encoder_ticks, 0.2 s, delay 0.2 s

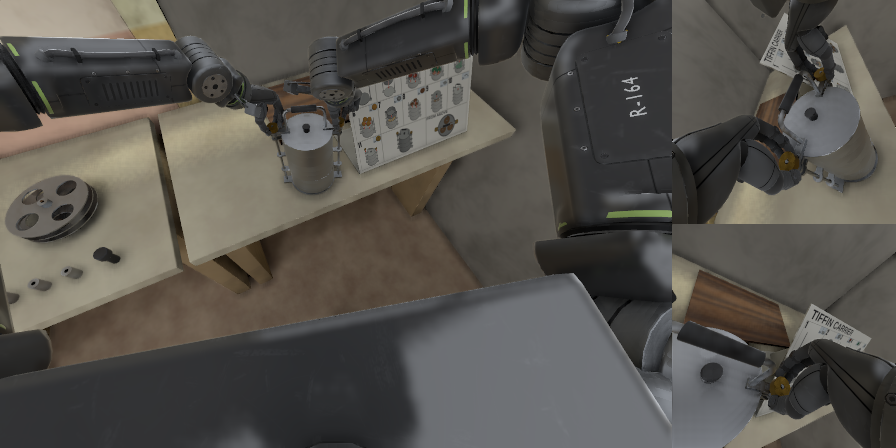R joints 108 21 -123 93 67 -69 106, 596 -102 204, 0 0 -100, 90 -43 0, 21, tips 11 22 104, 20 56 105, 4 56 105, -8 35 49, -18 34 44. L joints 104 28 -118 88 89 -34 24, 603 55 204, 0 0 -100, -77 64 0, 21, tips 14 -23 104, 21 -55 105, 6 -57 105, -7 -34 49, -18 -33 44. Torso joints 766. Base. Camera 117 -11 616, 45 -8 -89, -17 -98 0
3276,2284,651,3108,2807,1262,3251,21,11,22,104,20,56,105,4,56,105,-8,35,49,-18,34,44,3227,2368,702,3044,3056,1661,2324,21,14,-23,104,21,-55,105,6,-57,105,-7,-34,49,-18,-33,44,766,0,0,2048

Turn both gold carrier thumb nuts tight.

3287,2421,625,3131,2911,1651,2589,25,11,21,104,20,59,105,4,57,104,-8,35,49,-17,34,44,3246,2250,692,3071,2789,1323,3132,24,14,-22,104,21,-57,105,6,-58,105,-7,-34,49,-18,-33,44,767,0,0,2048
